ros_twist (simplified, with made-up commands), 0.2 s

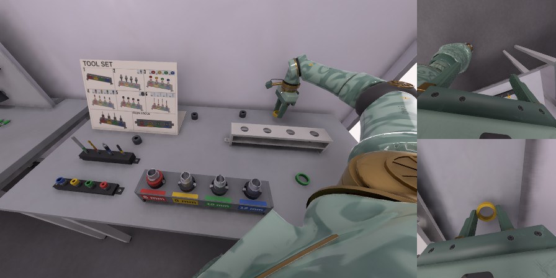R 436 -652 911, 1 -1 -100, 82 -57 2, 41. L 313 401 1113, 0 1 -100, 98 19 0, 110. Base. Head -34 46. Camera 159 -46 1311, 58 -39 -72, -56 -83 0

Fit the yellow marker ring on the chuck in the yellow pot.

right_twist: {linear: {x: -0.029, y: 0.180, z: 0.116}, angular: {x: 0.00, y: -0.06, z: 0.16}}
right_gripper: {position: 0.031}
left_twist: {linear: {x: 0.000, y: 0.000, z: 0.000}, angular: {x: 0.00, y: 0.00, z: 0.00}}
left_gripper: {position: 0.110}
cmd_vel: {linear: {x: 0.000, y: 0.000}, angular: {z: 0.00}}
head: {pan: 0.00, tilt: 0.00}
